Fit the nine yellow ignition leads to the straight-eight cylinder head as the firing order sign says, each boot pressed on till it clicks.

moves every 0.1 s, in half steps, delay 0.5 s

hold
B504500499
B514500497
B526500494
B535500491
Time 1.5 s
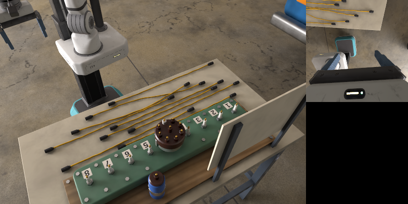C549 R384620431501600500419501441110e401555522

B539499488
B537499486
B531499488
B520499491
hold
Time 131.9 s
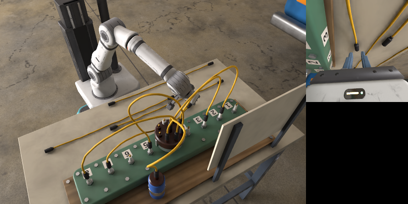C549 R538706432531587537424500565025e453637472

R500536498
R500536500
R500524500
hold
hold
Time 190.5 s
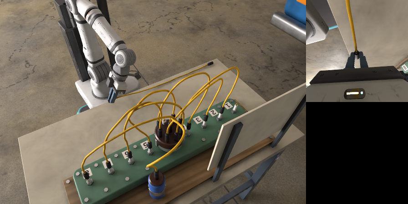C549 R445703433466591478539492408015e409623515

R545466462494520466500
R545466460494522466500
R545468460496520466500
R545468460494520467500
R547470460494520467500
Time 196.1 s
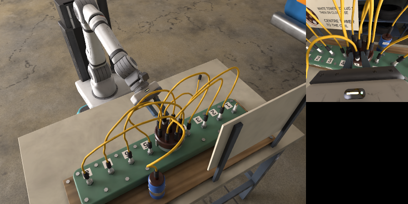C549 R504670381559552438427501431024e422624496

R497500559533514517500
R509506562533516515500
R521514563533516515500
R531516566533516515500
R541520566533518515500
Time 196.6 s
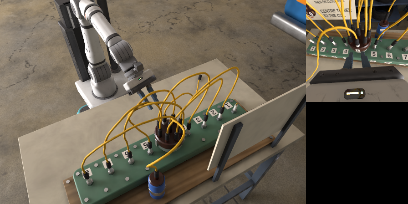C549 R496667395547571447421507439024e418623503

R547522568532520512500
R554526572530520512500
R559528575530522512500
R564530580529524509500
R566532583525524506500
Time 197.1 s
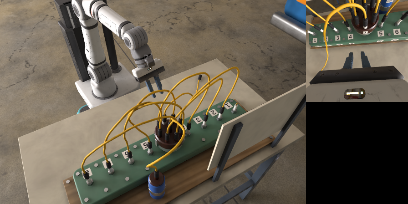C549 R502670412529589466412512455024e422623499

R567532585524526504500
R569532586522526503500
R569532586522526502500
R569532586522524502500
R569534586525524500500
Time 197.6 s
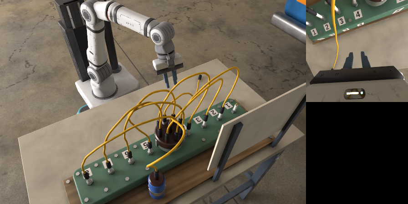C549 R518677432515598486403512477024e434625494

R569534586529524499500
R564534580531524500500
R559536575533522500500
R553538567533520500500
R545538557533518500500
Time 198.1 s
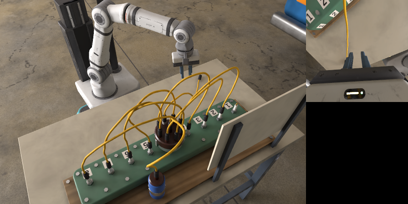C549 R537686455511599503401510503024e446629492

R535542542533516500500
R524544529529514499500
R514544518521510499500
R509540513515506500500
R504526507
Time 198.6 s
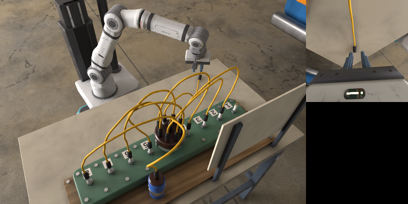C549 R552696474512595529403505525024e458634490

hold
hold
hold
R500512498
R500524498498500501500
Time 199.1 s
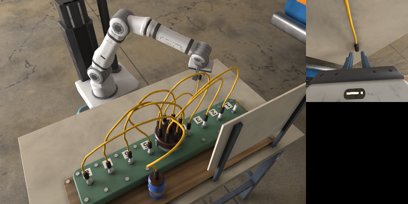C549 R556706479515588544406500533024e462637487

R502534499
R500534500
R500524500
hold
hold
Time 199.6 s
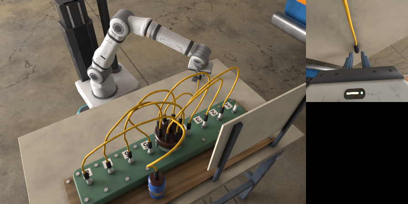C549 R556709479515589544406500533024e463637487

R500502500500500500476
hold
hold
hold
hold
hold
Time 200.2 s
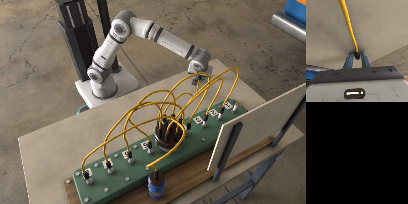C549 R556713479515589543406500533024e464638487

R502478499496500501500
R504456493489500501500
R506442483479498503500
R512444470470494505500
R517450457466494506500
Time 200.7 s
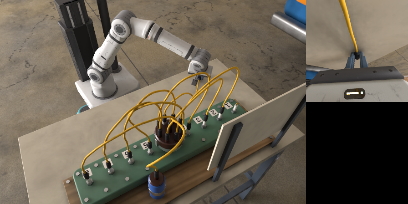C549 R556713479515589543406499533014e464638487

R520458447463494507500
R523464444463494507500
R524468444463494507500
R524470440464494505500
R524472438464494505500
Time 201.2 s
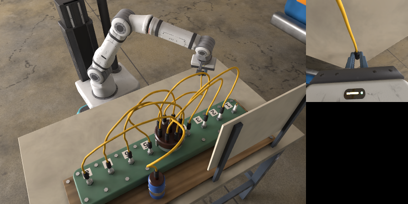C549 R558700473510596525405503530014e465638489

R524474440463494507500
R524476440463494507500
R524474438463494507500
R524474438464494505500
R524476440464494505500
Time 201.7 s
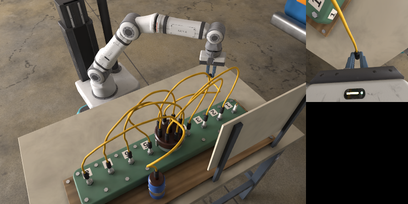C549 R564692457504600492403506523014e473644489

R524474440463494507500
R524474440463494507500
R526476438463494507500
R524474438464494505500
R524478438464494505500
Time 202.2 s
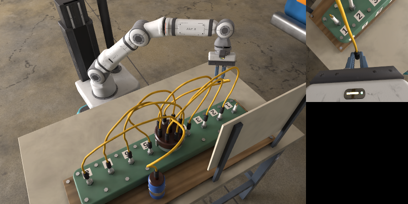C549 R570685441499592460401506515014e483652488

R522478438463494507500
R524480440463494507500
R522486446467494506500
R516492453472496503500
R510508459481496503500
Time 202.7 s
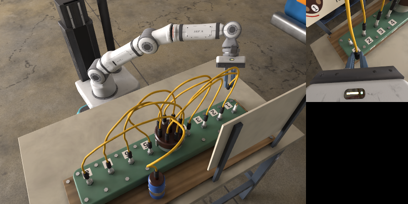C549 R577679424497574432400504508014e492662486

R506522468487498503500
R502516484494498500500
hold
R498498500
hold
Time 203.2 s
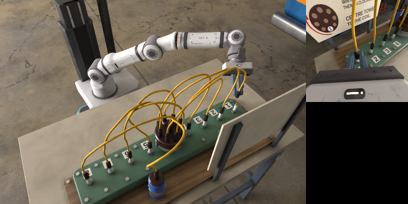C549 R582677410497553415400500504014e496669484

hold
hold
R500504502
R498510501
R498514501
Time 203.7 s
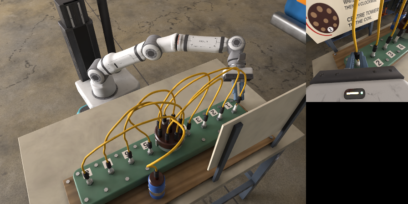C549 R582679408498551414400500503014e495668483

R498516500500502498500
R500520500502502499500
R500524500504500499500
R500532498506500501500
R499540496508500502500
R499548496
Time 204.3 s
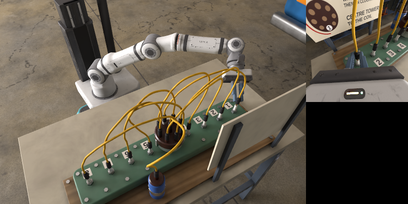C549 R582682408498551414400501503014e495666484

R500544494507502504500
hold
hold
R499526496505502503500
R499512498503502505500
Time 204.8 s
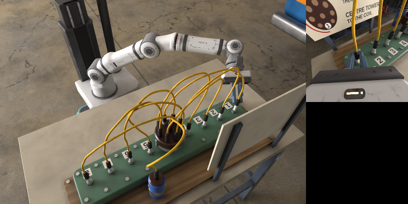C549 R582684409499551414400503503014e494665484

R500502498501500504500
R500494500500500502500
R500492500498500501500
hold
hold
hold
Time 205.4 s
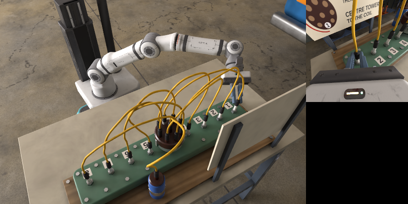C549 R582684409498551414400501503014e494666484

R498496500498500500510
R500498502500500500500
R499498504
R502500509
R500488523
R500476539
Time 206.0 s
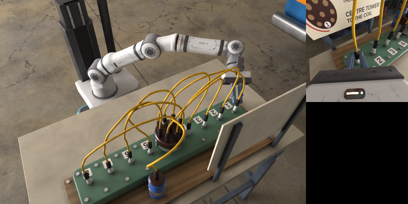C549 R582684409497551414400500503014e494666484

R497462559
R492450572
R483440576
R475438572
R470434569
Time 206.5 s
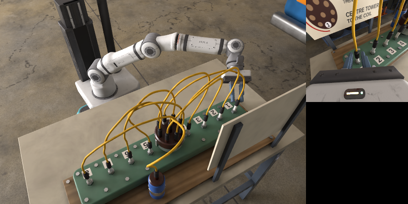C549 R582682412497551414400500503024e494664486

R470432569
R467432564
R465434563
R465434563
R468436560
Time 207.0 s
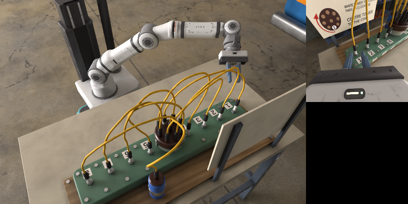C549 R578668431498550414400500503024e488655496

R470442552
R474450547
R478458540
R484468531
R490482516
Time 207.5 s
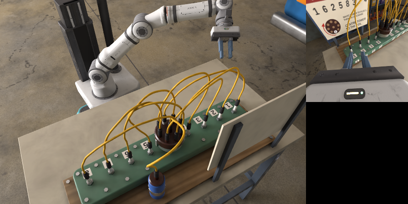C549 R569650448498551414400500503024e482648504

hold
R500500500
hold
hold
hold
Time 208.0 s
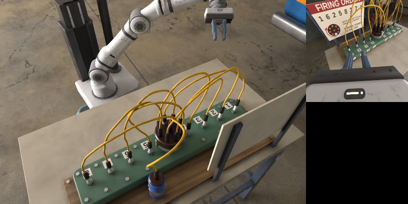C549 R563639459498551414400500503024e479646508

hold
hold
hold
hold
hold
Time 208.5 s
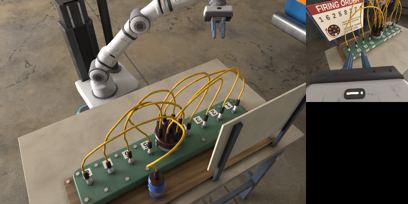C549 R563639459497551414400500503024e480646508

hold
hold
hold
hold
hold
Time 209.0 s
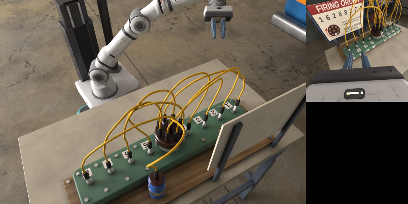C549 R563639459497551414400500503024e480646508

done
